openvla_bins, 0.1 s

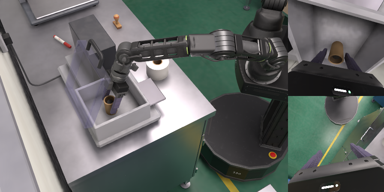R 277 -542 1583, 3 62 79, -28 76 -59, 110. L -144 33 1285, -30 72 63, 48 68 -55, 70. Camera 1133, -2 -62 -79

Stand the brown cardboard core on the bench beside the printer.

128 128 128 128 128 128 255 128 129 129 128 128 128 70
